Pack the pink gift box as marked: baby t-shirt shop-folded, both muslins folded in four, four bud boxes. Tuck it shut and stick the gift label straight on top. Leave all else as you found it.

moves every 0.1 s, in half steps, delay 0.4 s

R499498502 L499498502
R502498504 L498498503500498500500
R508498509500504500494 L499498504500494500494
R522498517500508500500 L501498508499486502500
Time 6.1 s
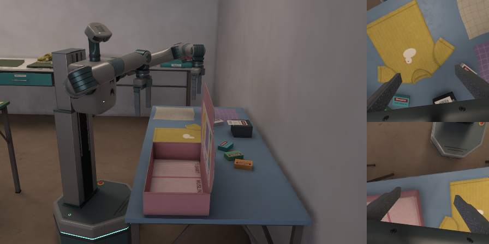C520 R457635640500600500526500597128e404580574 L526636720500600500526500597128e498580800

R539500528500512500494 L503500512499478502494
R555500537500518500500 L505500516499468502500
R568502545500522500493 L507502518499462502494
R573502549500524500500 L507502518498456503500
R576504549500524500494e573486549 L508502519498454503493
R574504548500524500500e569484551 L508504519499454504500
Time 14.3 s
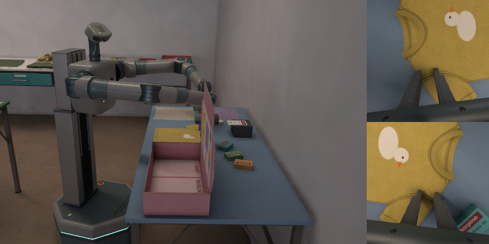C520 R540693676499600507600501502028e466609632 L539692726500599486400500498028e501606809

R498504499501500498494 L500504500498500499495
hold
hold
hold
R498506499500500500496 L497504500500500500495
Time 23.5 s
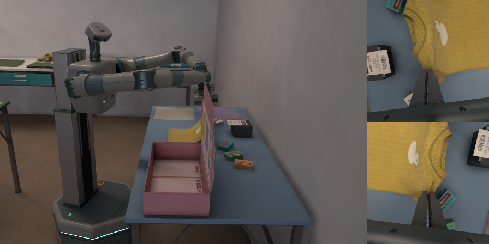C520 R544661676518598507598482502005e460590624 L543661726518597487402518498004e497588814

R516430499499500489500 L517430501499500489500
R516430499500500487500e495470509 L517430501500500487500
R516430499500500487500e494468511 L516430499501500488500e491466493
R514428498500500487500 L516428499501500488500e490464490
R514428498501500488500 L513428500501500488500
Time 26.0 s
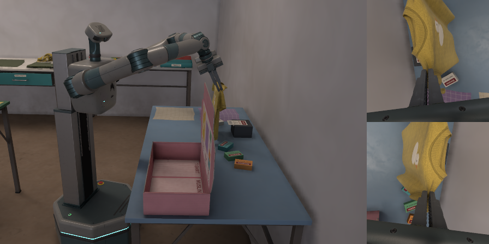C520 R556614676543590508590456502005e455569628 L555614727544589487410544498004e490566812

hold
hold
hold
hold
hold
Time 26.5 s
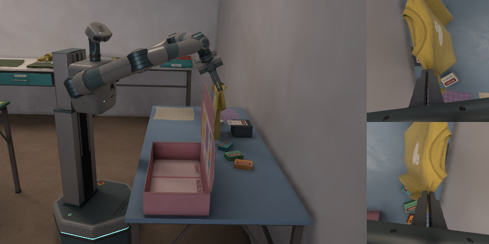C520 R556614676543590508590456502005e455569628 L555614727544589487410544498004e490566812

hold
hold
hold
hold
hold
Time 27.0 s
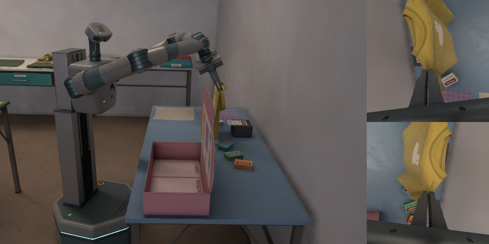C520 R556614676543590508590456502005e455569628 L555614727544589487410544498004e490566812

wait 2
R494500498 L496500499
R491504498 L493502499
R487510497 L487510500
R480518497 L482516501
R474526495501502498500 L474526500
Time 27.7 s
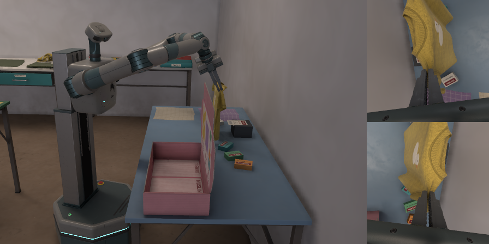C520 R556614676543590508590456502005e455569628 L555614727544589487410544498004e490566812

R467534497 L467534500e500508510
R462540496 L462540501
R457546497 L456544501
R455548496 L454546500
R453548499500500503500e486512469 L454548500500500503500
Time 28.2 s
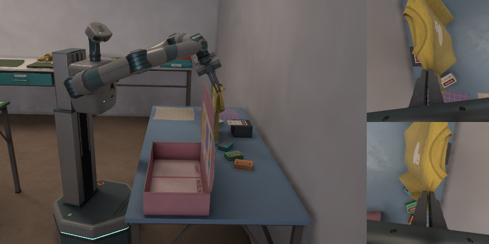C520 R554617676544590508590456502005e453569624 L553617727544589487410544498004e490567813

R454548497 L454550500
R453548499 L454548500
R453548499 L454548500
R453548499 L453546499
R454548497500500503500 L453548499502500501500
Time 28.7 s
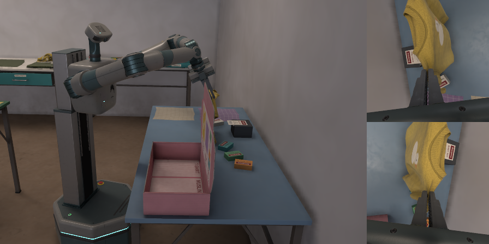C520 R546627675544589508590456501005e450572616 L545626726544589487410544498004e490569817

R454548497 L453548499500500503500
R454548500 L454548500e506514499
R454548500 L454546500
R453548502499500502500 L452546500
R453548499 L452548500500500503500
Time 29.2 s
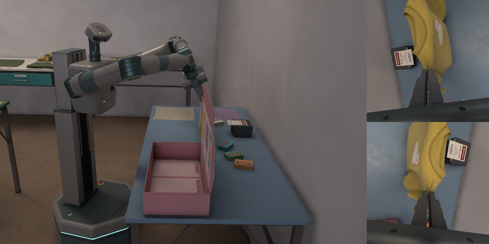C520 R537637675543590508590457501005e447574610 L536637726543589487410543498004e490572819

R453548499500500503500 L453548499
R453546499e492516481 L454548500
R453546499500500503500e492514484 L454546500
R453546499 L452546500
R453548499 L452548500500500503500
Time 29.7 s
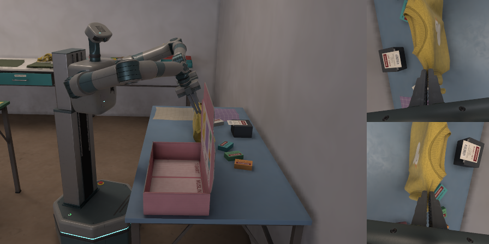C520 R528647675542590507591458501005e445578605 L527647726542590487409542498004e491575819

R454548500 L454548500
R454548500500500503500 L456548498e511520486
R454548500 L456548498
R454548500 L454548500
R454548500499500502500 L454548500500500503500
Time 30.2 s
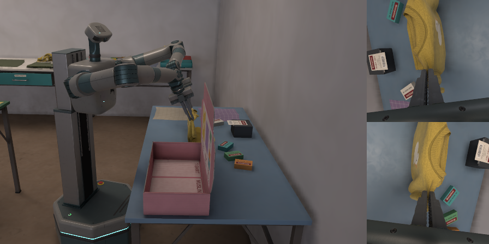C520 R519657675541591508591459501005e443581601 L518657726541590487409541498004e493580818

R454548500 L454550500
R454548497500500503500 L454548500
R453548499e497522490 L453548502
R451546498500500503500e497522490 L452544500502500501500
R450542499 L449544501
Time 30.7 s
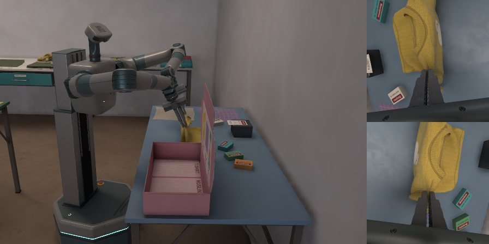C520 R510668675540591508592460501005e442586598 L509668726540591487408540498004e495584815

R447542500 L447542500500500503500
R447540500499500502500 L447540500e510528470
R444536500 L444536500e512526471
R442532500 L442532500e511524466
R439528501 L439528501
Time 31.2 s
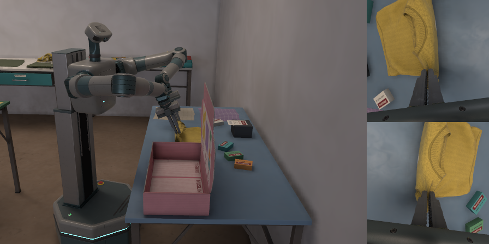C520 R500678675539592508592461501005e441591595 L499678726539591487408539499004e498590811

R440524499 L440524502
R446518498 L446520501
R453516499 L453516499502500501500
R460512499e495508491 L463512499
R472508501 L476508499
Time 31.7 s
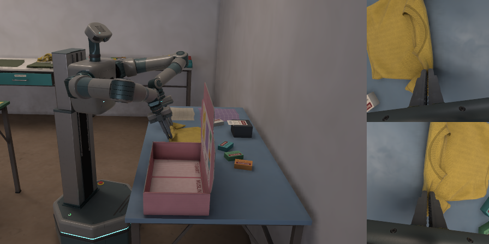C520 R489686675538592507592462501005e439596593 L488685725538592487407538498004e501596805

R479504501
L494500501
hold
hold
hold
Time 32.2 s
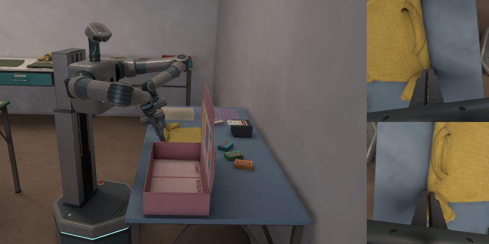C520 R480689674538592508592462501005e438599591 L479689725537592487407537499004e502600798

hold
L499498502
R499498502 L500498503
hold
hold
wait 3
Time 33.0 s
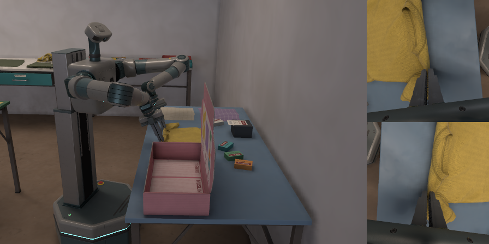C520 R479689674538592507592462501005e438599591 L479689725537592487407537499004e502600797

R499498502500500503500 L496500502500500503510
R499498502501498506511 L495500504499500504513
R496500502500498510500 L490500503499500507500
R493500502500498513508 L488500503499500512507
R489500501499500517500 L483502502499500514500
R486500502500500520503 L478504503498500519503
R479502501498500522500 L473504502500500520500e497496523
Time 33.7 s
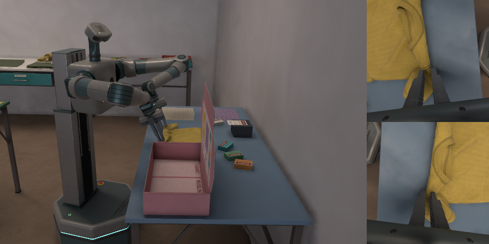C520 R479689674537593508593463501016e438599591 L479689725536592487407536499017e502600798

R472502501498500522503 L469504501498500522503
R466502501498500522500 L466502499500500523500
R462500501500500523500e504488505 L463500499500500523500
R457500500500500523500 L458498498500500523500
R454496500500500523500 L454496500498500522500
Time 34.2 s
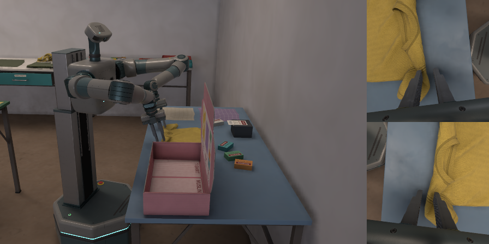C520 R477690675525596508597475502027e439596592 L476690726526596487403526498027e502601802

R460490499500500520500 L462490501500500520500
R470480500499500517500 L470480500499500517500
R482468501500500513500 L482468501500500513500
R489458501500500510500 L489458501500500510500
R494450501 L494450501e492464517
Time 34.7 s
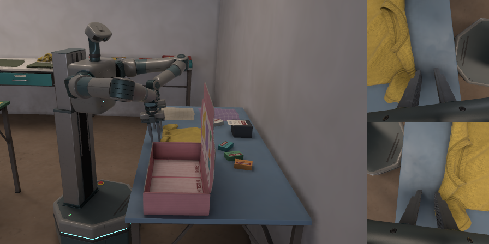C520 R469690674510599507599490502030e439594593 L468690725511598486401511498030e501601805

R496448502 L497448500499500504500e489456511
R499448502500500503500e490466503 L497448500e490458513
R502448501 L500448500
R504448501 L504448501
R507448501500500500503 L507450501500500500503
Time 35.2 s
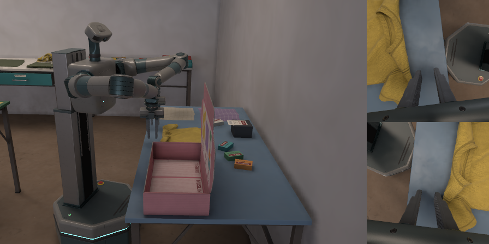C520 R465684674501600507600499502030e438590593 L464684725502599486400501498030e500597808

R510450500 L510450500
R510450500 L510450500
R512450501 L512450501
R514450501 L514450501
R517452501 L516452502e488472516
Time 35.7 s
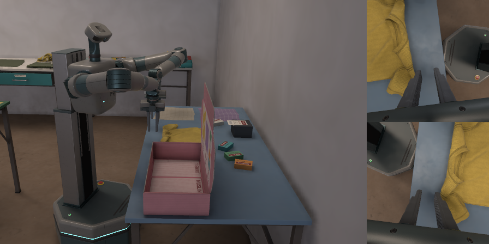C520 R466674675499600508600500502032e436584593 L465674725501599486400500498033e498589811

R517454501 L517452501e487472513
R517456501 L517458501e489476511
R516460502 L516462499
R512470501 L513470500
R509480502 L507478501
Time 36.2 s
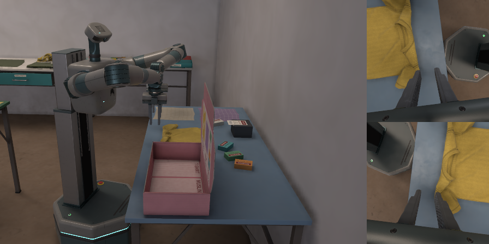C520 R469663675499600508600500502033e435579594 L468664725501599486400500498033e496583814

L504488501
hold
hold
R498498499
hold
